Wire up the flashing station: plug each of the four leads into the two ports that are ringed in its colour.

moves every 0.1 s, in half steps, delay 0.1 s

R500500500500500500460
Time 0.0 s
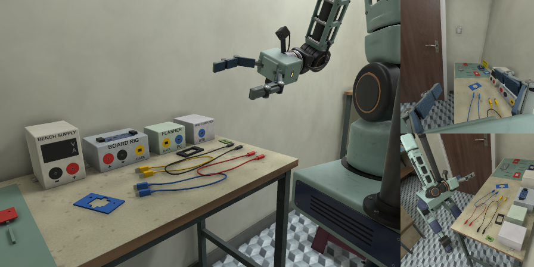C516 R518513417413515453451465580138e585430401

R495504503498500498460
R487510508497500495460
R471522516495500491460
R456536525492498485460
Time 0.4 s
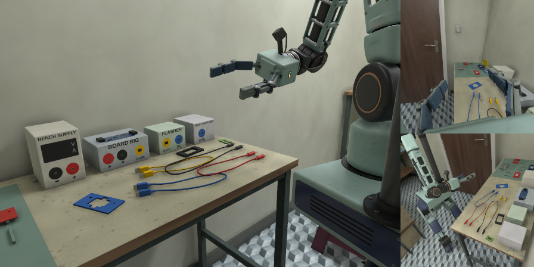C516 R516514418413517453450468580105e584431402

R442548535487498480460
R435554540486500475460
R431558542486502474460
R426560543488502474470
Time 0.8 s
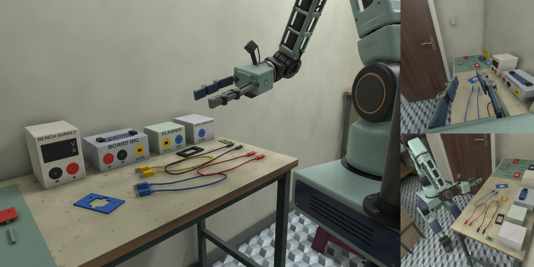C516 R503525426418526449445484582047e579435413

R426560545488502474500
R428558544488504474500
R428560544490506474500
R428560544490506474500
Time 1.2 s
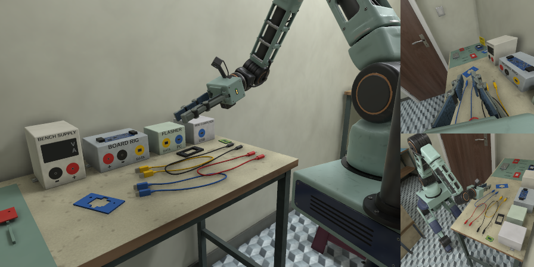C516 R487538436423536447444503583024e570444425

R428560544490506474500
R430560544490506474500
R431564542492508474500
R433570538492508472500
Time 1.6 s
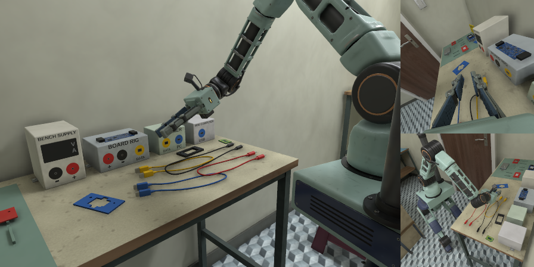C516 R472551446430546445449521583024e558455434

R445570528494508475500
R455570517495508479500
R472560508496508485500
R486540500
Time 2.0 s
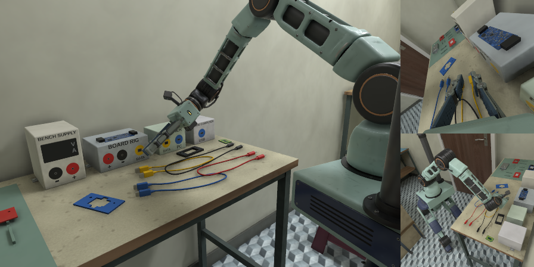C516 R460566451436555446457533584024e546467439

R496520499500502498500
hold
R500502500
hold
hold
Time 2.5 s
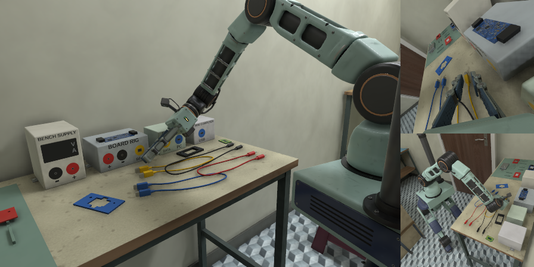C516 R459571451437556446459534584024e544471440

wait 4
R500500500500500500494
R496500497500498500500
R493502495500496500500
R489504494500494498500
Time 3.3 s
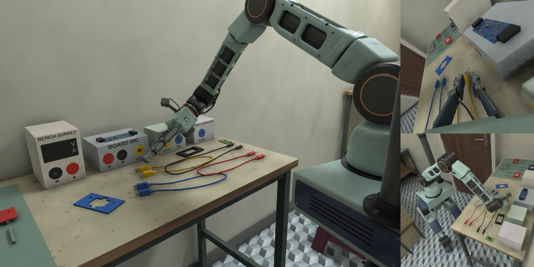C516 R459571451437556446458534584018e543471440

R492506497
R496508499502498500500
R500510502
R500510500
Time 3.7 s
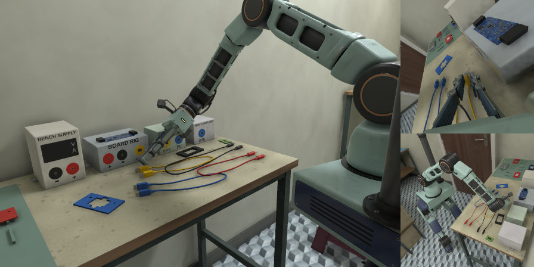C516 R458572450439556445456534583018e542473440

R500512500
R500500500
hold
hold
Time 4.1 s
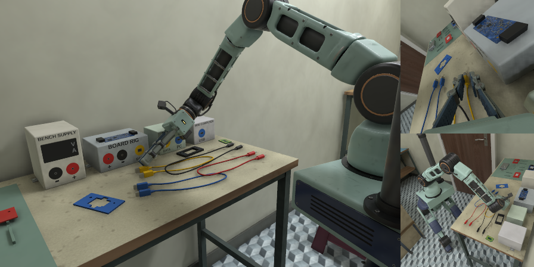C516 R458573450439556444456534583018e542474441

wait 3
R500502500
hold
R503502494
R506502489
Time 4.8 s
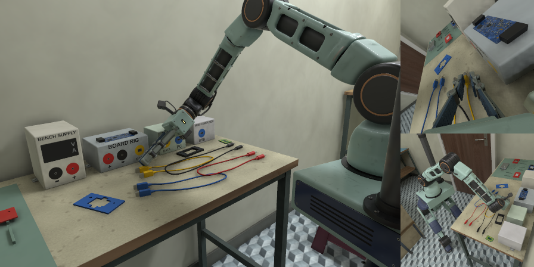C516 R457573450439556445456534583018e542473440

R508504485
R506508487
R503510492
R500512498
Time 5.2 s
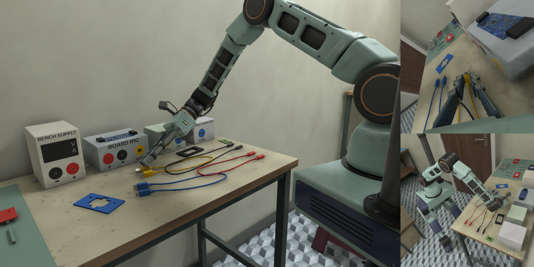C516 R459573447438556445456534583019e542472440

hold
hold
hold
R502504498511500506497
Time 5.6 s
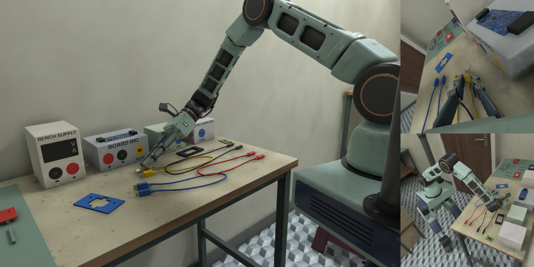C516 R459574447439556445456534583018e542472440

R503504496521500511500
R503506494526500514497
R503506494528500514500
R503508494526500512500
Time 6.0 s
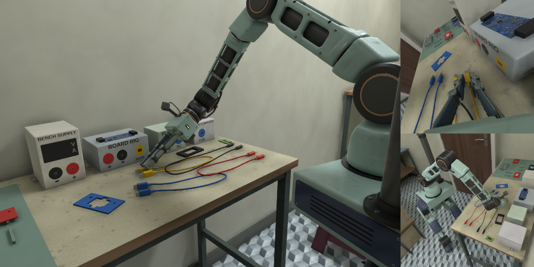C516 R459574446434558452454519587016e545468439

R503508496524500512500
R502508498515500506500
hold
hold
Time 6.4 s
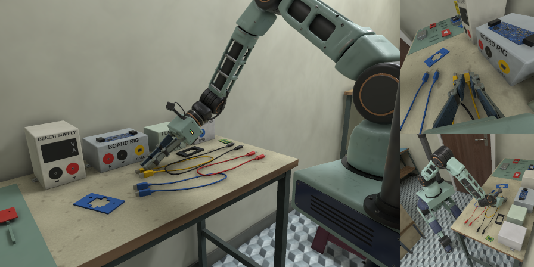C516 R460575445428559463454500589016e549464438

R502506500500498498500
hold
hold
R502506500500500498492
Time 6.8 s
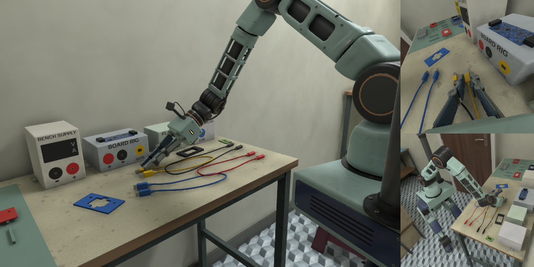C516 R460575445429559462453500588016e549464438

R502506500500500498492
R502506500500500498492
hold
R502500500
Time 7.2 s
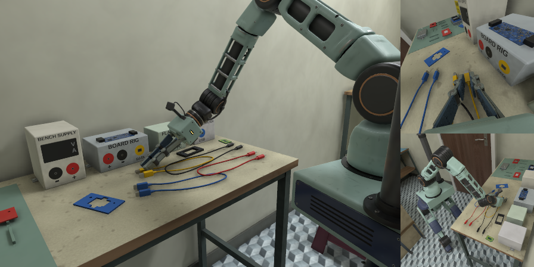C516 R460575445429559462453500588015e549464438

R502490500500502498500
R500478502500508498500
R498470502500518500500
R500472502500528500500
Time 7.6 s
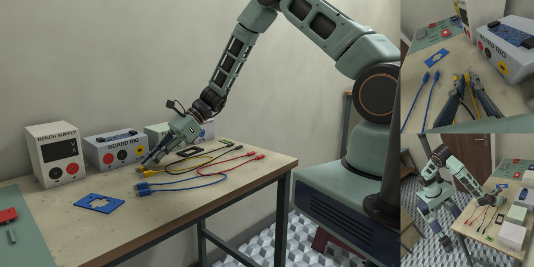C516 R460573446428560464456500590015e550461436

R502478500500534500500
R502482500500536500500
R502482502500536500500
R502482502500536500500
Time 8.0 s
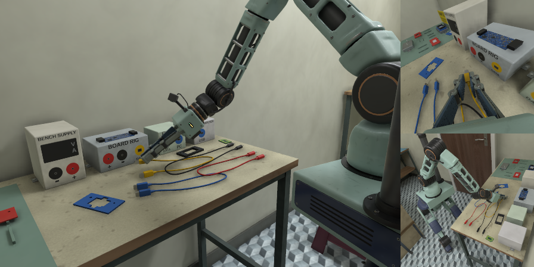C516 R460568446421560483479500598015e555453431

R502484500500536500500
R502486500498536498500
R504484503500538498500
R503484505500536498500
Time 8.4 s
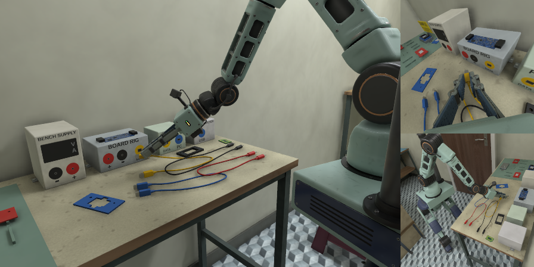C516 R460564446420559505506500600015e555447423

R505484505500538500500
R505490505500532500500
R503496505500524500500e475492456
R503504507500518498500e469496455
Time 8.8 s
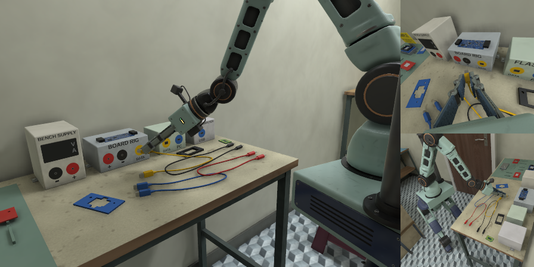C516 R461560447424559525531500595015e550442410

R503510507500516498500e455502440
R503506509502516498500e446504419
R501506506500518498500e438512403
R499504506500518498500e434520393
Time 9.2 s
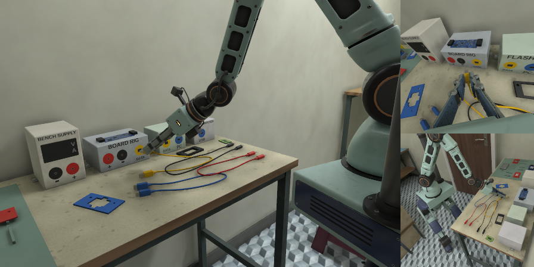C516 R462561449428560534543500590015e541442397

R497504508502518500500e434532389
R497504508504518501500e440540391
R496506510504522501500e443554384
R496508512502530500500e439578361
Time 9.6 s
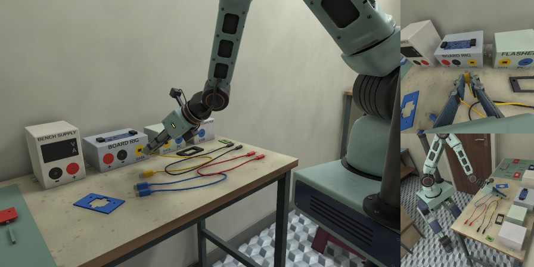C516 R461562450433560543554500584015e528448375

R494510511504534501500e445592358
R493512509504532501500e461588385
R494516511502528500500e474574421
R494518511502518500500e480550462
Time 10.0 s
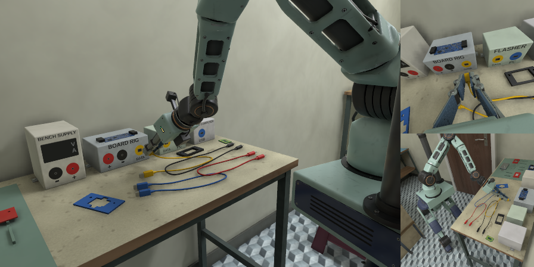C516 R460564452444560557571500570015e517464349

R496518510e484530487
R499512504500502500500
hold
R500500500
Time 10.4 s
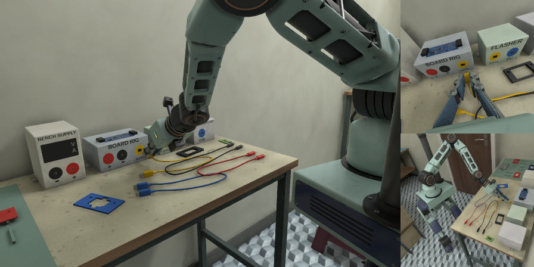C516 R459567454448559562577499564015e514472344

hold
hold
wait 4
R496496501502502502500
R491492503505502505500
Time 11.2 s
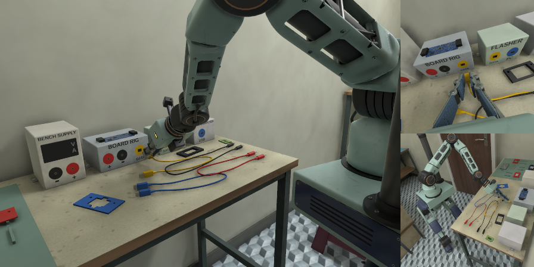C516 R459567454449559562577500564015e514472344

R488490502e496528475
R488492502e498514488
R491494505e498504498
R493498507e494510499
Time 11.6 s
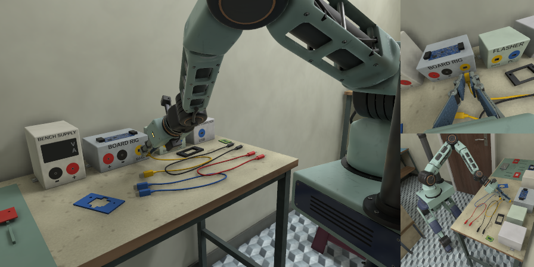C516 R457565454448557564577500563015e513476341

R493498509e494512499
R493500509e494510501
R493500509e493510503
R493500509e493510503
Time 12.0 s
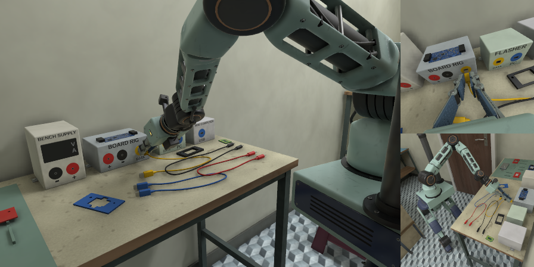C516 R455565456448557564577500563015e512478341

R490500511e493510505
R488498514e491512507
R485498518e489514508
R485498520e489514508
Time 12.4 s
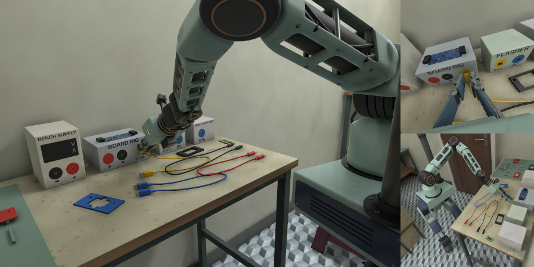C516 R453565457448557564577499564015e511479342

R482496522e489518506
R482496522e489522504
R485494518e490524498
Re490522496
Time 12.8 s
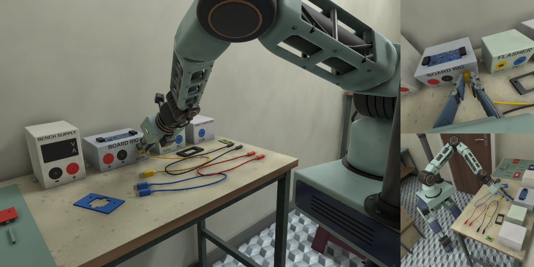C516 R453565459449558563577499564015e510480343

R490496513
R495498507
R500500502
R502500500
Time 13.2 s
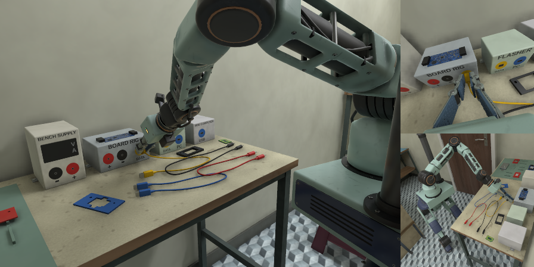C516 R453565458448558563577500564015e510481341

R502500498
hold
hold
R502500500500500500510
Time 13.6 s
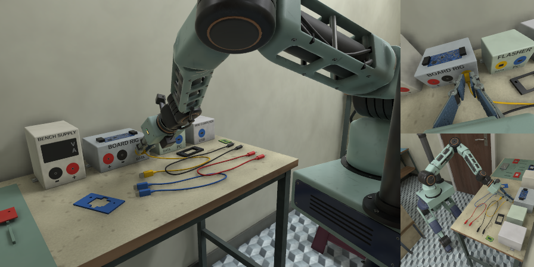C516 R453565458448557564577500564015e510483340

R502500500500500500509
hold
R500500498
R502494498
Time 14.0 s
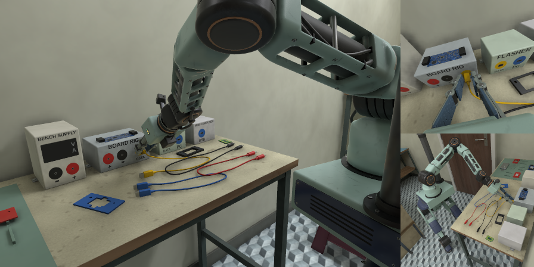C516 R453565458448557564577500564024e510483340

R505484495
R505474491502492498500
R506466489505480497500
R508470487505472495500
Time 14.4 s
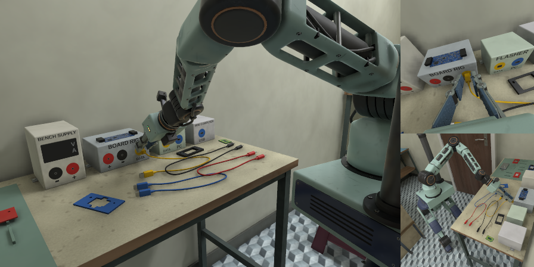C516 R454562457447557563576499565024e512481339

R513476484507468495500
R513484480507466495500
R514490476507464495500e493510505
R516494476507464495500
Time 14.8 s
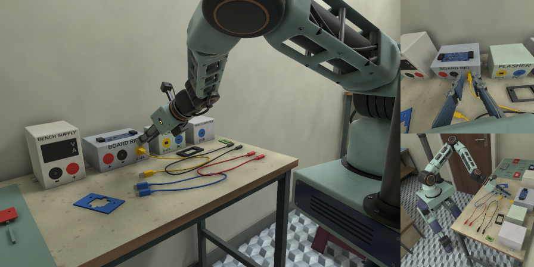C516 R456557453435556552558493581024e512479339

R516498474509464493500
R516500474509464495500
R516502474509464497500
R516502474507464497500
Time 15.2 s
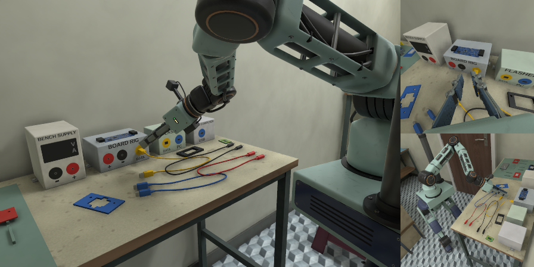C516 R460556447426556537534485593024e510481342

R516504474509464497500e481514531
R516508474509464497500e479520533
R514512474509464497500e480520537
R514512476508464499500e480520539
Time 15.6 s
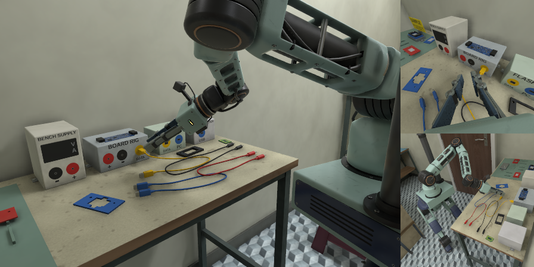C516 R464557442420556520508478597024e507483348

R512516478508464499500
R507520479508464499500
R505526481508464499500
R502526486508466499500e487510555
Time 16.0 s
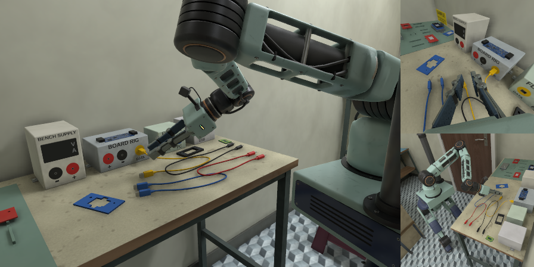C516 R466560436417556502482471594024e503488357

R500526490506468501500e493494560
R497524493504476501500e498490550
R496522497504486501500e499494532
R496516499502494500500e499496518
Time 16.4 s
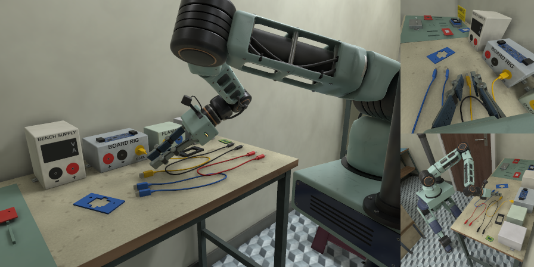C516 R466566434418556486462466586024e501489368

hold
R500502500
hold
hold
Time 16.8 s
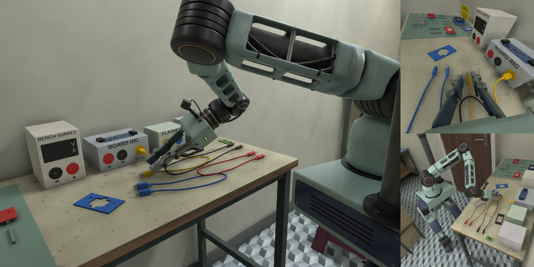C516 R465568434419556484460465584024e501488371

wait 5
R500502500500498500494
R496506497500494500500
R494510497500494500500
R494510497500494498500
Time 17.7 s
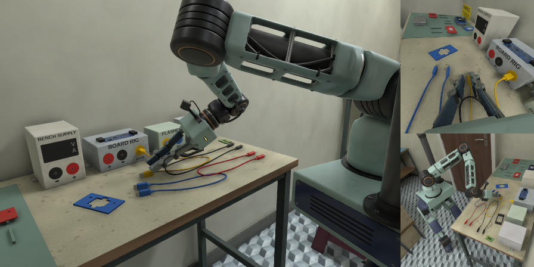C516 R465569434419556482457465583018e500489371

R496510499
R498510500500498500500
R500512500
R500512502
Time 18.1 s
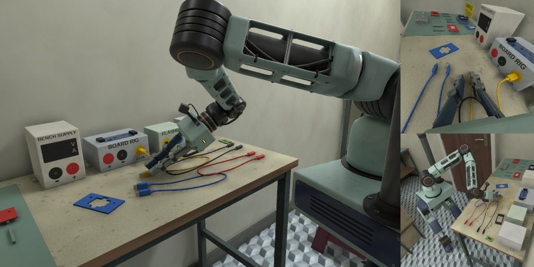C516 R464571433420557480455465582018e500490372

R500500500
hold
hold
hold
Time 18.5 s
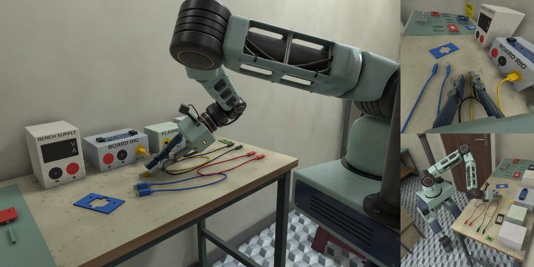C516 R464571433420556480455465582018e500490373

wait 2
R500502502
hold
R497502508
R494502511
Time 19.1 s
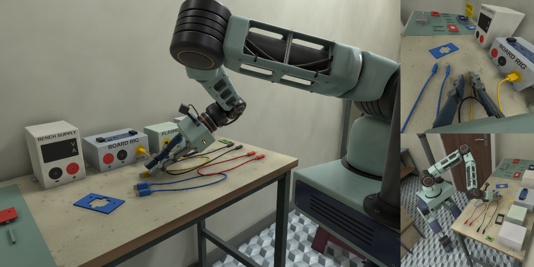C516 R464571434420556480455465582018e500490373

R492504513
R494508511
R497510508
R500510502
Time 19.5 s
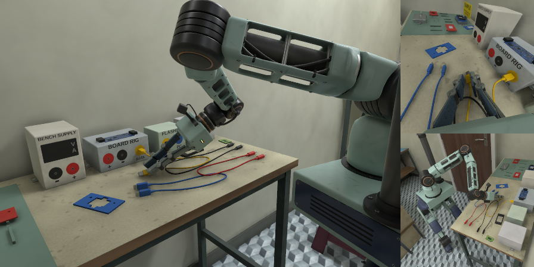C516 R463571436420556480455465582018e500491375

R500508498
hold
hold
R498504502487500494497e498504512
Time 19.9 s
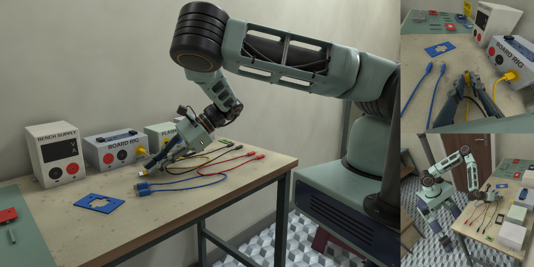C516 R463573437420557480455465582018e499491376

R497504504476500488496
R497506504472500486500
R497506504474500486500e508486542
R497508504474500486500e511480546
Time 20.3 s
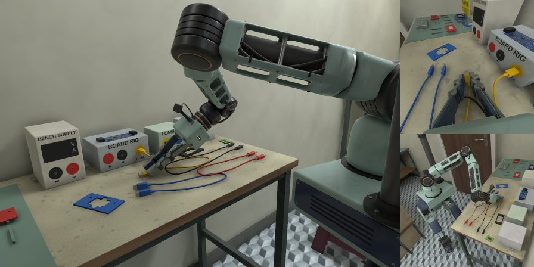C516 R462573437425559470453483587016e500491381

R497508504476502486500
R498508500485502490500
R498508498495500495500
hold
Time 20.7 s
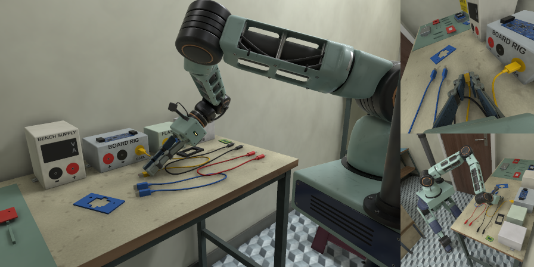C516 R462573438430560462452500588016e501489389

hold
R500506498
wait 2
R500506498500500500492
R500506498500500500492
R500506498500500498492
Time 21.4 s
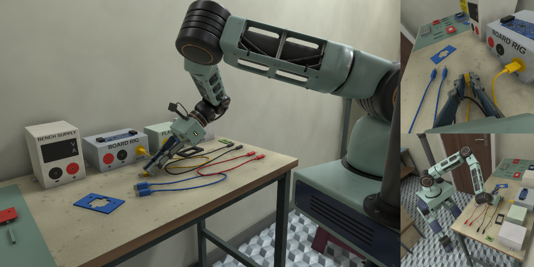C516 R462573438429560462452500588016e502489390

hold
R500500498
R502488500
R503474505500508500500
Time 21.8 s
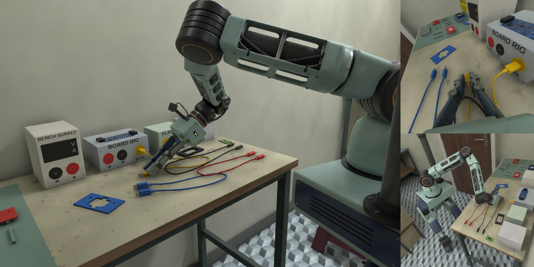C516 R462573438430560462452500588015e502489389

R505462509500520500500
R506460511500528500500e510460463
R510462516502534500500e513460457
R513468520500536500500e515462458
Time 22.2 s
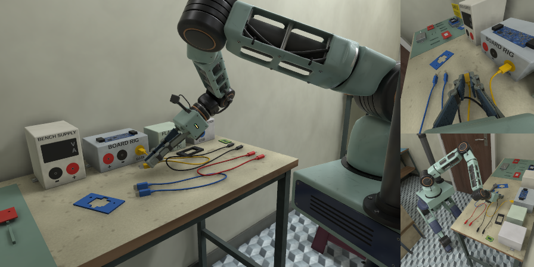C516 R463567440426560471464500593015e503482385

R514472525500538500500e514466460
R516476527500538500500e514470460
R520480527500536500500e514472462
R520484529500536500500e514478464
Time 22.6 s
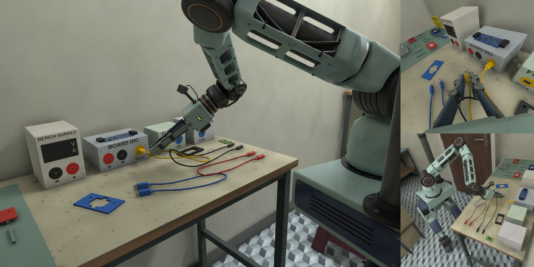C516 R466560445420560493492500600015e507474376

R521486532500538500500e512480461
R521492532500538500500e510486461
R523494532502536500500
R523498534502536498500
